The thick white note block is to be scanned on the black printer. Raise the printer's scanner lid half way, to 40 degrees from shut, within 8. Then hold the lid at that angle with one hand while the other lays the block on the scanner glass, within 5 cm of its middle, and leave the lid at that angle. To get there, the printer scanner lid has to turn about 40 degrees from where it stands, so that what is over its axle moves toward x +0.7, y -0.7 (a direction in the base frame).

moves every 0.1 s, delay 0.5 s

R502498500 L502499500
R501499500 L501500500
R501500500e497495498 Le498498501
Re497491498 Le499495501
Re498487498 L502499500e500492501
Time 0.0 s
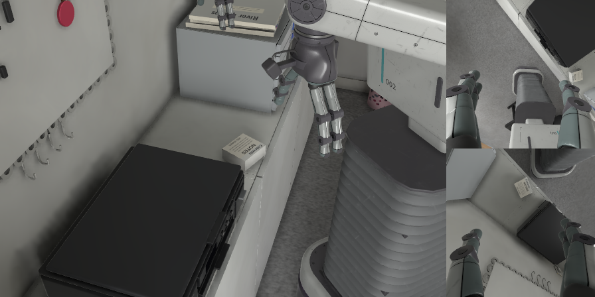C539 R493631542500600500545500411126t500425646i512574647m488574647e554578614 L531621415500600500455500589126t500575645i512426647m488426647e616580377

Re497485498 Le500491501
R502500499e496483498 Le500488501
R501500499e496481497 Le500486502
Re496479497 Le500486502
Re496479497 Le500485502
Re496479497 Le500485502
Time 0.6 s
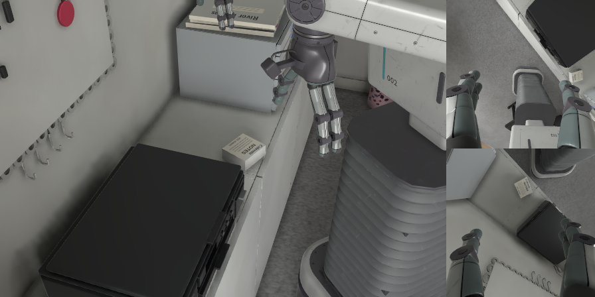C539 R493631542500600500545500411126t500425646i512574647m488574647e554576614 L531621415500600500455500589126t500575645i512426647m488426647e616577377

Re496480497 Le500486502
Re496480497 Le500486502
Re495481497 L501499499e499486502
R502498500e495482497 Le499486502
Re496484497 L502498500e499488502
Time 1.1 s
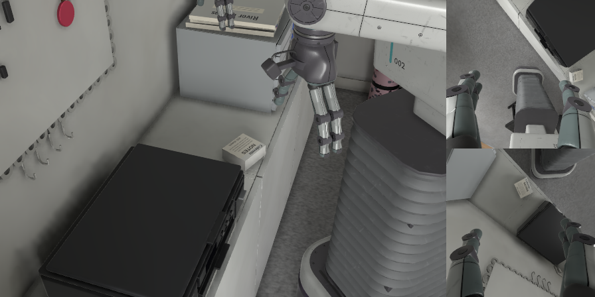C539 R493631542500600500545500411126t500425646i512574647m488574647e554566614 L531621415500600500455500589126t500575645i512426647m488426647e618569378

R502498500e497488497 Le499492501
Re497492497 L502499499e499495501
R501497500 Le499496501
hold
hold
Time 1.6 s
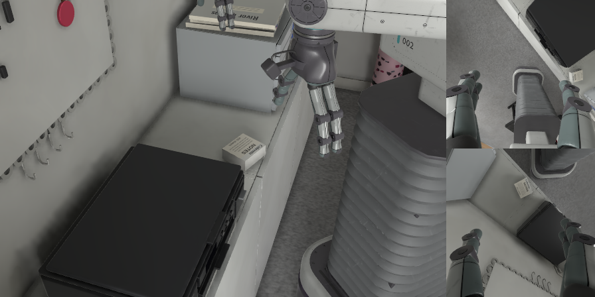C539 R493631542500600500545500411126t500425646i512574647m488574647e552555614 L531621415500600500455500589126t500575645i512426647m488426647e618561379

hold
hold
hold
R499500495495499500500 L499511502504496500500t500498500i500502500m500502500
R496503489489497499500 L496527505508491500500t500492500i500508500m500508500
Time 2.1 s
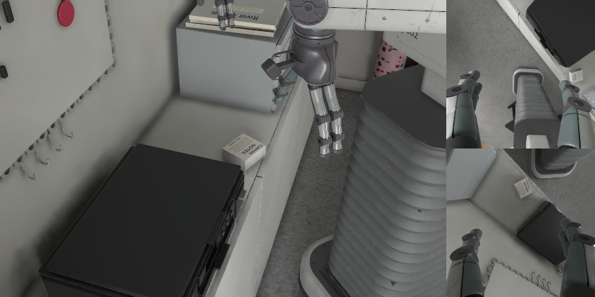C539 R493631542500600500545500411126t500425646i512574647m488574647e552551613 L531621415500600500455500589126t500575645i512426647m488426647e618558379

R493507484484496497500 L493542507512486500500t500488500i500512500m500512500
R490509479479495497500 L491550509515482499500t500489500i500511500m500511500
R490509478476496498500 L491550509516479499500t500491500i500511500m500511500e493531490
R491506478475497499500 L492546509516478499500t500493500i500511500m500511500e496528491
R491504480476498500500 L494539510515479498500t500495500i500511500m500511500
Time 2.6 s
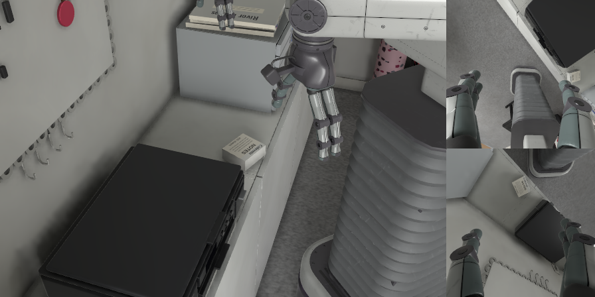C539 R492632541501600495546495411126t500425646i512574647m488574647e551553614 L531625416500600504451497587126t500574646i512427647m488427647e618559379

R491504480475500500500 L495538510516478497500t500495500i500511500m500511500
R490503481475502501500 L494534509515477497500t500494500i500511500m500511500
R489502483476503502500 L494530508514478497500t500492500i500511500m500511500
R489502486476505503500 L495527508514479497500t500491500i500512500m500512500
R489502488477508504500 L495525507514478496500t500491500i500512500m500512500
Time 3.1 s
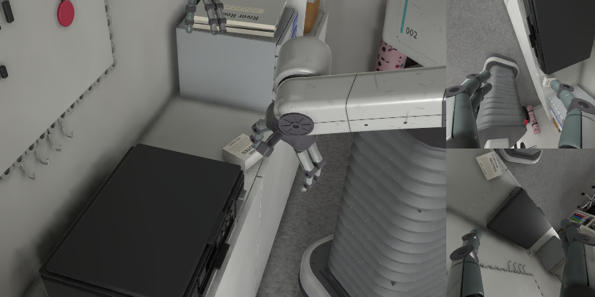C539 R486636529506590456551460424126t500425646i512574647m488574647e547570622 L525650422497595530424478561096t500559646i512445647m488445647e615574374

R489502491478511506500 L495523507515478495500t500491500i500512500m500512500
R489502494480513507500 L496520507514479495500t500491500i500512500m500512500
R489505498481515507500 L496520507514478495500t500491500i500511500m500511500e505521497
R489507502484517507500 L496518507515478495500t500489500i500506500m500506500e506520497
R491510506487520507500 L496517506515479494500t500488500i500505500m500505500
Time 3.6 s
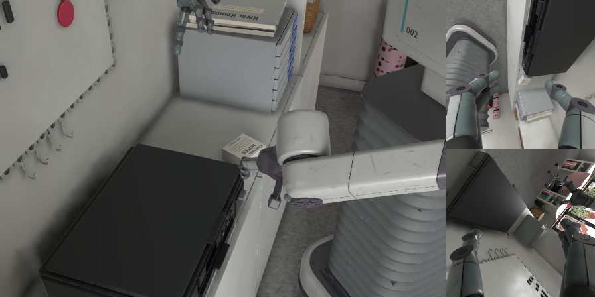C539 R479638519500562421550432446126t500425646i512574647m488574647e548589628 L521668427487585552405474518070t500549646i512461647m488461647e615589370

R493512509489521508500 L496515505515479494500t500487500
R496515512492522508500 L497513505515480494500t500497499i500504499m500504499
R498517514495523508500 L497512505516480493500t500491497i500509498m500509498
R501520517498524507500 L497512504516480493500t500497499i500501499m500501499
R504522519500524506500 L497511503516480493500t500497500i500498500m500498500
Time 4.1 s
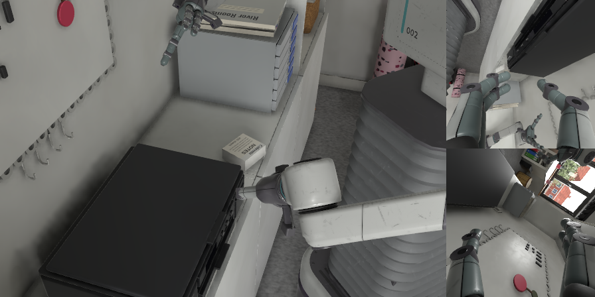C539 R471641517471531410546422458126t500425646i512574647m488574647e556608634 L518679432472571564405486474042t500535646i512476647m488476647e618601368

R507526520502524505500 L497510504517480493500
R511527521503525504500e542546478 L497510504517481493500i500497501m500497501
R515529521505524503500e541540476 L497509503517481493500
R518532521507523501500e540534474 L498509503517481493500
R522533519508523500500e537528474 L498509503517482493500
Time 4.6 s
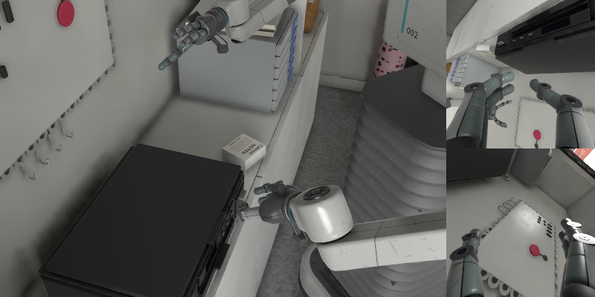C539 R468651526433516428538423448126t500425646i512574647m488574647e574635633 L515686434455557569421511440024t500523644i512482646m488482646e623613367

R526536519509523498500e535524472 L498509504518482493500
R529538517509523496500e533521472 L498510504519482492500
R531538515510522495500 L498510503518483492500
R536541511511521492500 L498511503519483492500
R538542507511519490500 L498511503519483492500
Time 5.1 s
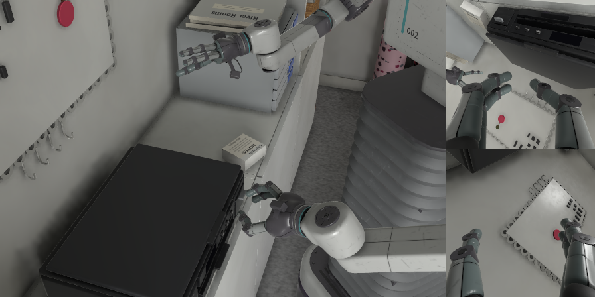C539 R474667538408517465514431429126t500425646i512574647m488574647e597657622 L512692436438543566450543425029t500524645i512477647m488477647e630627368

R540542503511518488500 L498512503518483492500
R541542499511517485500 L497512505518483492500
R541542493510515483500 L497514505519483491500
R540540489509512481500e513512461 L497516505519483491500
R539538484509510479500e509511460 L497519505518483490500
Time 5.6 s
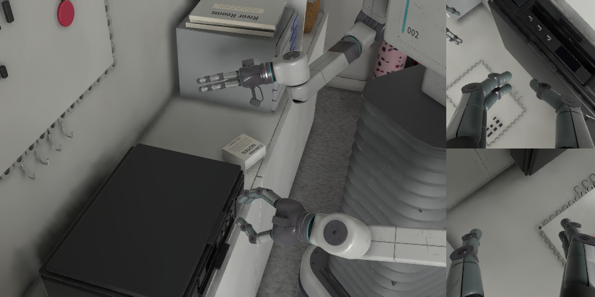C539 R491689546405529508476446419126t500425646i512574647m488574647e615668607 L510698438424533557482574435029t500524645i512477647m488477647e638644374

R535534482508508479500 L497519505516484490500
R528526482505505482500 L496517506513486492500
R521519485504503485500 L497516505510489493500
R514513489503502489500 L498511504507492495500
R509508493501502493500 L499507503505495497500
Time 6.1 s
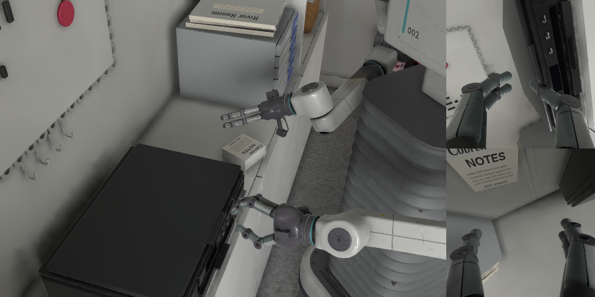C539 R514713544424551540443475422126t500425646i512574647m488574647e626675587 L508707439414529542514592464029t500524645i512477647m488477647e647664389

R505503497500501497500 L500503502503497498500
R502500500500500499500
hold
R500499501
hold
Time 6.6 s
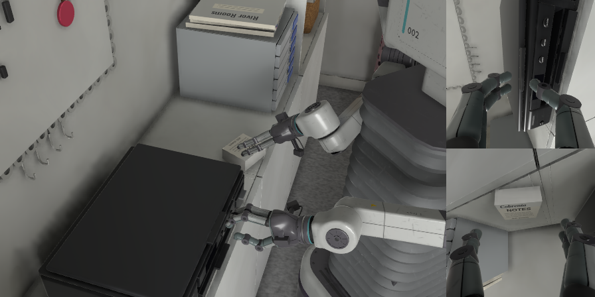C539 R526725536443566550433499426126t500425646i512574647m488574647e628678571 L507715441411534531532594488029t500524645i512477647m488477647e650675406

hold
L500497501
R501498502 L500496502
hold
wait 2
L493502501499500500500
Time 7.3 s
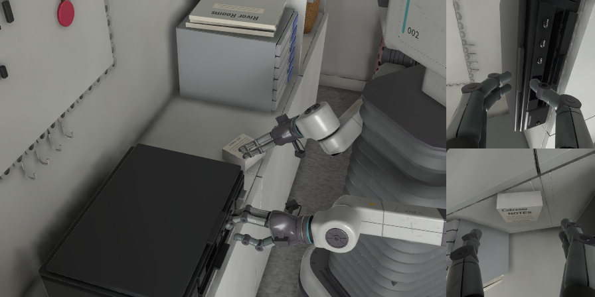C539 R527726535445567550433500426126t500425646i512574647m488574647e628678569 L506716441411535530533594490029t500524645i512477647m488477647e651677409

L485505502
L482504503
L482502504500500501500
L486500504
L491498503
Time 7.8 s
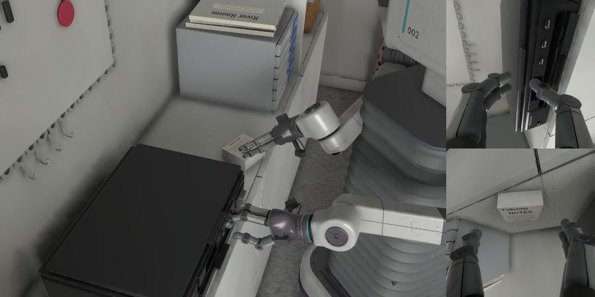C539 R527726536445567550433500426126t500425646i512574647m488574647e628678570 L506716442411535530533594490029t500524645i512477647m488477647e651677409

L495498502
L497497502
L499495501
L499493501499500499500t500498500i500503500m500503500
L498489501499500497500t500501500i500505500m500505500
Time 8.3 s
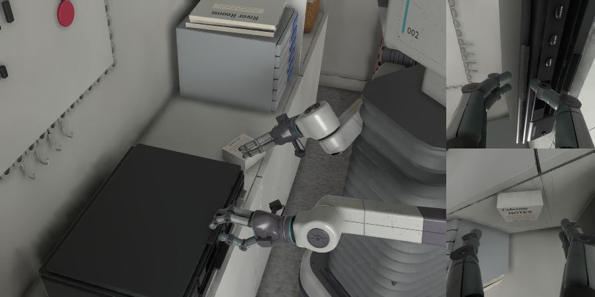C539 R527726535445567550433500426126t500425646i512574647m488574647e628678570 L497718443411534530532594489029t500524645i512477647m488477647e642677412

L497482502498500495500i500505500m500505500
L496474502498500493500i500505500m500505500
L495467502497500491500t500498499i500505500m500505500
L492460503496500489500t500498499i500505500m500505500
L490457504496501488500t500498499i500505500m500505500
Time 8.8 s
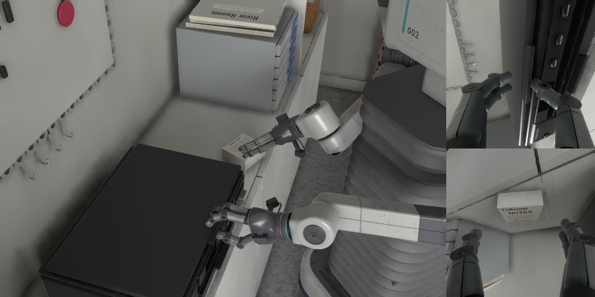C539 R527726536445567550433500426126t500425646i512574647m488574647e628678570 L496716444411536529534593488029t500525646i512479647m488479647e640677412

L487453505496501487500t500498500i500505500m500505500
L484452506495500485500t500499500i500505500m500505500
L482453507495500485500i500506500m500506500
L479453508495500485500t500498499i500506500m500506500
L478457508495500486500t500497499i500501500m500501500
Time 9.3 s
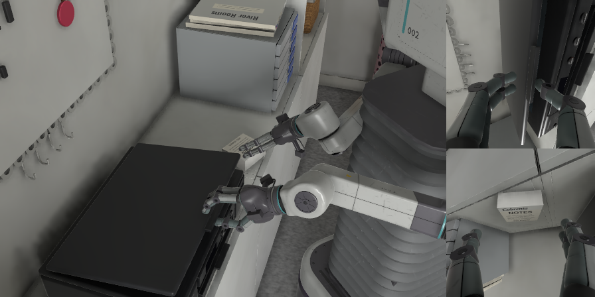C539 R527726535445567550433500426126t500425646i512574647m488574647e628678570 L493702444418551527548586483029t500532646i512486647m488486647e634672404

L476458508495500486500t500492498i500502498m500502498
L478465508496500487500t500486497i500505497m500505497
L481470508497500490500t500480495i500509495m500509495
L485478506498500493500i500508496m500508496
L489484504498501495500t500485496i500507497m500507497
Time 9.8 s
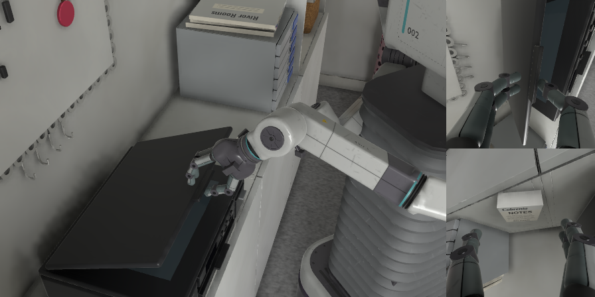C539 R527726535445567550433500426126t500425646i512574647m488574647e628678570 L484680447435573522569569477026t500537646i512493647m488493647e613659400

L494490503i500505499m500505499
Lt500491498
L501498501500500500500t500490498i500505499m500505499
Li500505498
R499500501 Lt500489497i500506498m500506498
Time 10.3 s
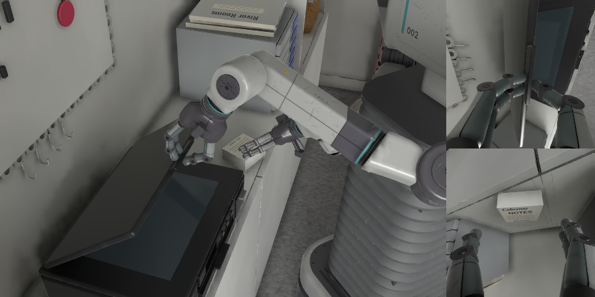C539 R527726536445567550433500426126t500425646i512574647m488574647e628678570 L475666450450585517580553473006t500524643i512501642m488501642e592643408

R495505505 Lt500488497i500507498
R490510510500499500500t500503500i500497500m500497500 Lm500507497
R485515514t500505500i500495500m500495500 Lt500488496i500507497
R483518516500499500500 L500499501t500487496
R483521515t500502501i500498501m500498501
R485523513500499500500t500510503i500493502m500493502
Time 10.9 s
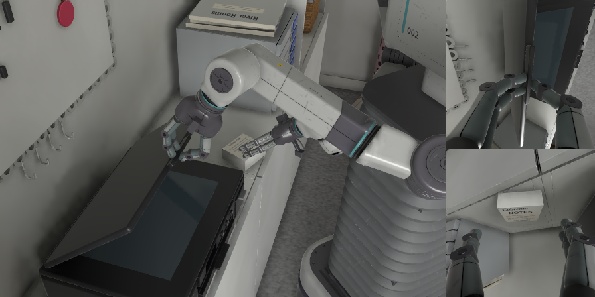C539 R527726536445567550433500426126t500425646i512574647m488574647e628678570 L474665451451586516581552472004t500523644i512502643m488502644e589640409

R490522510t500501500i500499500m500499500
R494518507t500506501i500494501m500494501
R497513504t500496498i500502499m500502499
R498508502t500503499i500497499m500497499
Rt500508499i500492499m500492499
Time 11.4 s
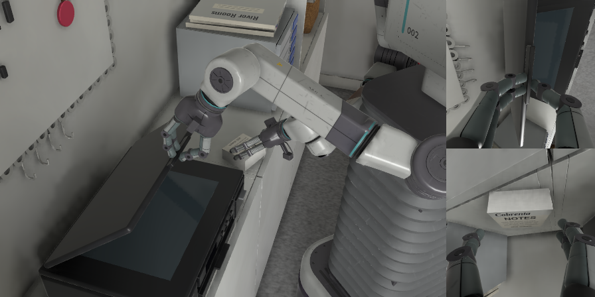C539 R519735543444567550434500425122t500430646i512569647m488569647e623680573 L474665451451586516581552472004t500524645i512503644m488503644e589640409

R501500501t500511499i500491499m500491499
Rt500509499i500490499m500490499
R501499500t500506499i500491499m500491499
Rt500501502i500496501m500496501
Rt500513503i500490502m500490502
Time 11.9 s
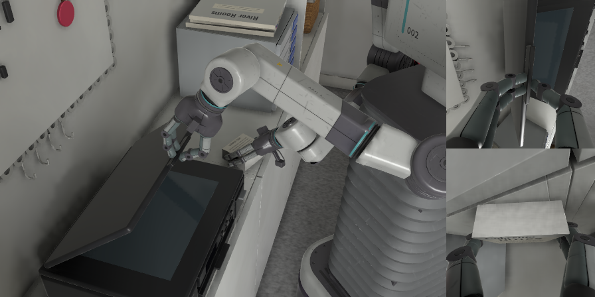C539 R515744546444567549434500425115t500434646i512565648m488565648e619681574 L474665451451586516581552472004t500524645i512503644m488503644e589640409

R501495500t500526501i500483501m500483501
R501491500t500527500i500481501m500481501
R500486500t500528498i500477499m500476499
R500481500i500476499
R501482500
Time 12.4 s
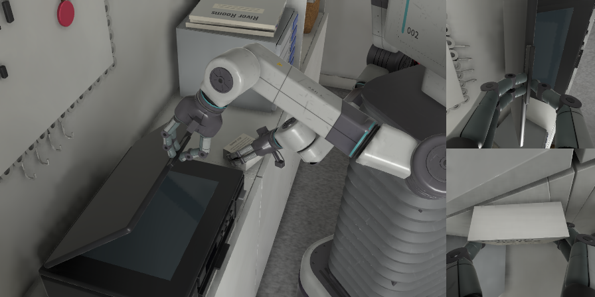C539 R515745546444567549434500425097t500441645i512555646m488555646e619681574 L474665451451586516581552472003t500524645i512503644m488503644e589640409

R501485500
R500491500
hold
hold
hold
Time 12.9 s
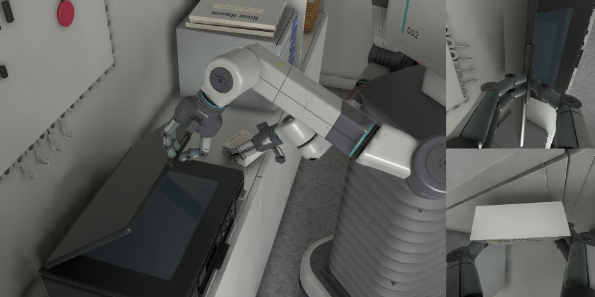C539 R515739546444567549434500425094t500444646i512555647m488555647e620680574 L474665451451586517581552472003t500524645i512503644m488503644e589640409

hold
R501498500
hold
R501498499
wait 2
Li500508496m500506498
R501497500500499500500
R500487497499496500500
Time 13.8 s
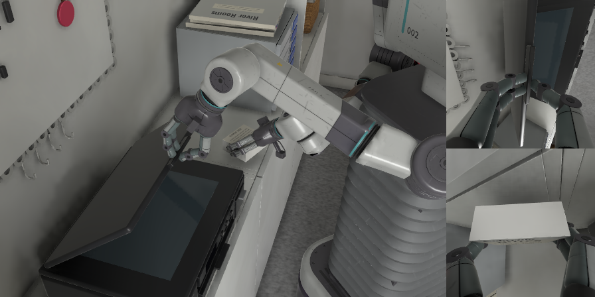C539 R515736546444567549434500425094t500444646i512555647m488555647e621680574 L474665451451586516581552472003t500524645i512503644m488503644e589640409

R498476493499493500500
R494468482500490500500
R491464472500488500500e490503501
R488463465500486500500
R487467462500486500500
R485472458500486501500
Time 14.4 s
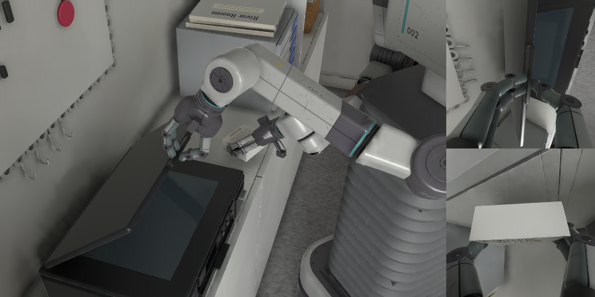C539 R515734545443567547436500423094t500444646i512555647m488555647e622680575 L474665451451586516581552472003t500524645i512503644m488503644e589640409

R485479457500486500500
R484485455500486500500
R483490453499486500500
R483495452499486500500
R483497451500485500500
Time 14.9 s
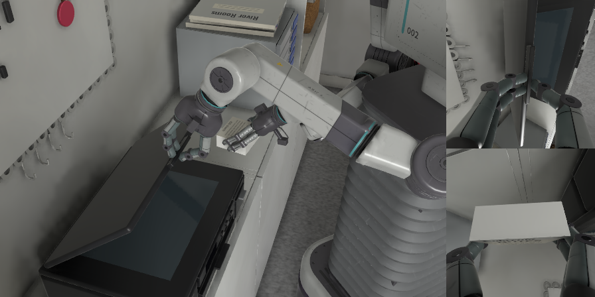C539 R509716530434567533455500410094t500444646i512555647m488555647e617681574 L474665451451586516581552472003t500524645i512503644m488503644e589640409

R484498453500486500500
R483499452499486500500
R483499453499486500500
R482499452499485500500
R480499455499487500500
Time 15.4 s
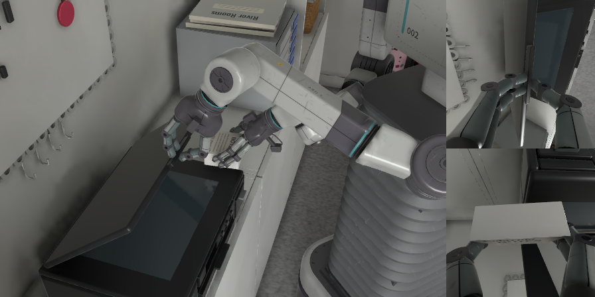C539 R499710504428567515480500402094t500444646i512555647m488555647e604684565 L474665451451586516581552472003t500524645i512503644m488503644e589640409

R475500457500489500500
R467501466500493500500
R460501474
R463502485
R467503492
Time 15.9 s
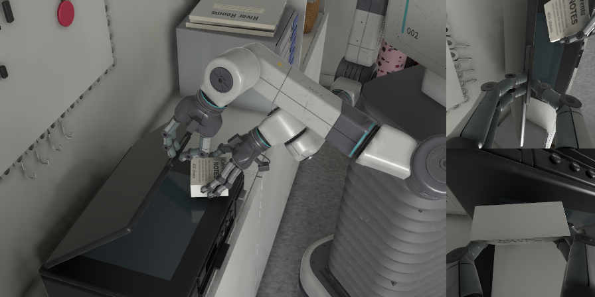C539 R489710478426567495506500400094t500444646i512555647m488555647e590684554 L474665451451586516581552472003t500524645i512503644m488503644e589640409

R477506497
R484508499
R493508500
R498505501 Li500507496m500507496
R501504501
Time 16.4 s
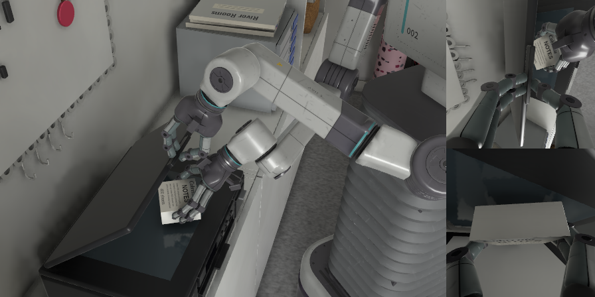C539 R471711460427567488517500401094t500444646i512555647m488555647e574679541 L474665451451586517581552472003t500524645i512503644m488503644e589641409

R501504501
hold
hold
R501500501t500521500i500483500m500483500
R501499501t500507501i500494501m500494501
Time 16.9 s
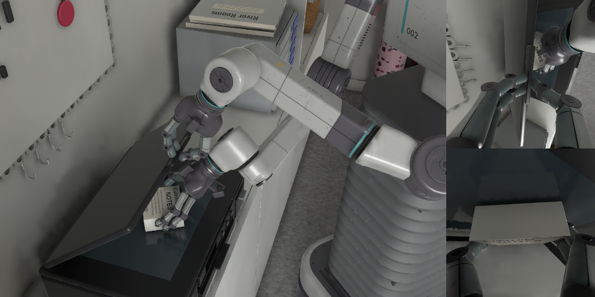C539 R463716459427567487517500401094t500444646i512555647m488555647e568677538 L474665451451586517581552472003t500524645i512503644m488503644e589641409

Rt500499500i500501500m500501500
Rt500499500i500501500m500501500
R502498501t500498500i500501500m500501500
R505496501t500498500i500502500m500502500 Lt500490497i500505497m500505497
R511494503t500494500i500506500m500506500 Lt500497499i500502499m500502499
R518491504t500490500i500511500m500511500 Lt500501500i500499500m500499500
R528488505t500489500i500514500m500514500 Lt500501500i500499500m500499500
R538486507 Lt500502500i500498500m500498500
R544487509 L502499500t500502500i500497500m500497500
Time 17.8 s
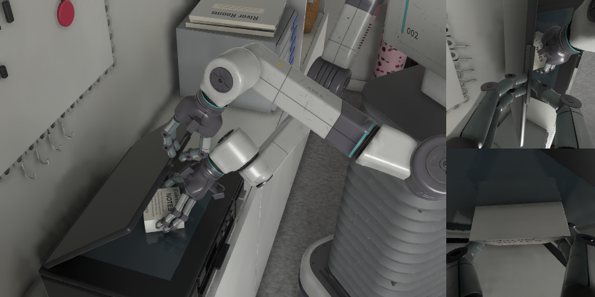C539 R463717459427567487517500401099t500441646i512557647m488557647e569677538 L474665451451586517581552472003t500524645i512503644m488503644e589641409

R547488509t500497500 L503497500t500506500i500491501m500491501
R546490509 L506494499t500511500i500479502m500479502
R542491508 L509491497t500511500i500476502m500478502
R538493507 L515486495t500507501i500479502m500478502
R531495505 L521480493t500501500i500487501
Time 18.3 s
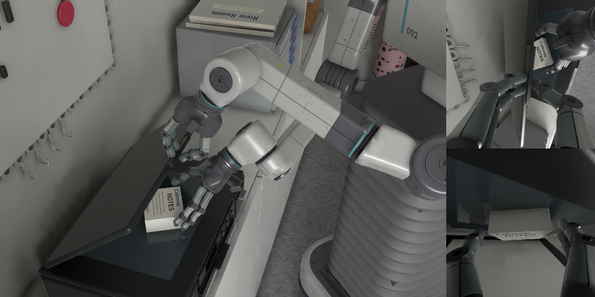C539 R476712461427567487517500401125t500429646i512571647m488572647e577680543 L474665451451586517581552472007t500526645i512502644m488502644e589641409

R521497504 L524477493t500498500
R514498503 L524477493t500496500
R506498501 L518482495t500495500
L512488497t500495500i500499500
L506494499t500495500
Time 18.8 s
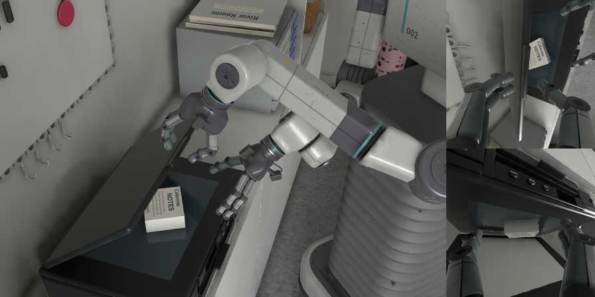C539 R499708466427567487517500401126t500426645i512573647m488573647e593684551 L477662450451586516581552472041t500537645i512479646m488480646e591641406

L502497500
hold
hold
hold
hold
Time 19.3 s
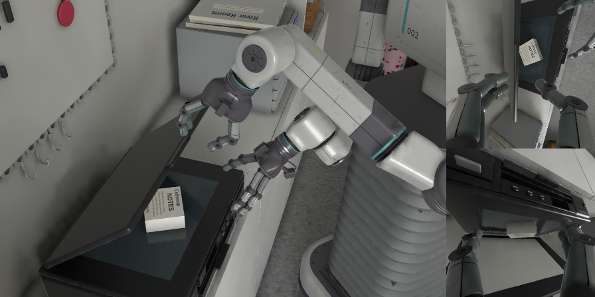C539 R505707467427567487517500401126t500426646i512573647m488573647e597684553 L488652446451586516581552472043t500533645i512473647m488473647e596642400

hold
hold
L502499501
hold
hold
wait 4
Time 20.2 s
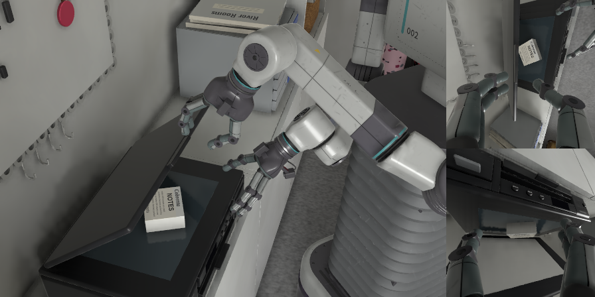C539 R505707466427567487517500401126t500426646i512573647m488573647e597684553 L488652446451586517581552472040t500530645i512472647m488473647e596642400

hold
hold
hold
hold
hold
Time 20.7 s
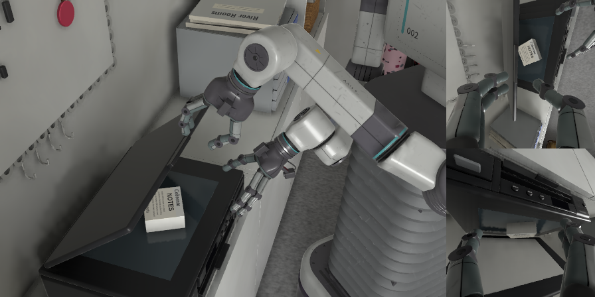C539 R505707466427567487517500401126t500426646i512573647m488573647e597684553 L488652446451586517581552472040t500530645i512472647m488473647e596642400

hold
hold
hold
hold
hold
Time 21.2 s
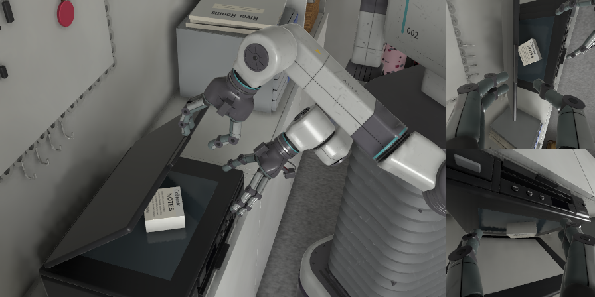C539 R505707466427567487517500401126t500426646i512573647m488573647e597684553 L488652446451586517581552472040t500530645i512472647m488473647e596642400

done
